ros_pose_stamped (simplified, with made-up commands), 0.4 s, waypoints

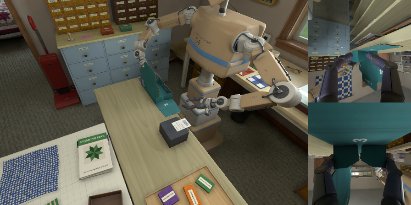R 420 -92 38, -3 87 -49, -100 0 6, 120, tips 0 -68 147, 0 69 148. L 313 189 33, 41 -76 -50, 88 47 0, 34, tips 0 26 146, 0 -25 147. Base. Camera 823 787 781, -31 -64 -70, -90 43 0
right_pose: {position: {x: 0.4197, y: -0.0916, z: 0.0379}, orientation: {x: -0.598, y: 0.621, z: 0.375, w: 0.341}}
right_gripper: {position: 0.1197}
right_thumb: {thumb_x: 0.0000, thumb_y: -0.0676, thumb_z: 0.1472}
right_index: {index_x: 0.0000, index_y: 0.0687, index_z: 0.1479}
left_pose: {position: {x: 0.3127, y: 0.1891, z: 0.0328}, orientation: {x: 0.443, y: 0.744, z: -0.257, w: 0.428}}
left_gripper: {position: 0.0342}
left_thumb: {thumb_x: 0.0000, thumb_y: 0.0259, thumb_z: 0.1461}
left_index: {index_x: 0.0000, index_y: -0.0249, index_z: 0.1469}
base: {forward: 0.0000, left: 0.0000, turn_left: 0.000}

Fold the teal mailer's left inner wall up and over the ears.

right_pose: {position: {x: 0.4195, y: -0.0917, z: 0.0376}, orientation: {x: -0.594, y: 0.625, z: 0.372, w: 0.343}}
right_gripper: {position: 0.1051}
right_thumb: {thumb_x: 0.0000, thumb_y: -0.0560, thumb_z: 0.1499}
right_index: {index_x: 0.0000, index_y: 0.0508, index_z: 0.1522}
left_pose: {position: {x: 0.3120, y: 0.1920, z: -0.0003}, orientation: {x: 0.445, y: 0.743, z: -0.260, w: 0.427}}
left_gripper: {position: 0.0351}
left_thumb: {thumb_x: 0.0000, thumb_y: 0.0264, thumb_z: 0.1459}
left_index: {index_x: 0.0000, index_y: -0.0253, index_z: 0.1470}
base: {forward: 0.0002, left: 0.0004, turn_left: 0.000}
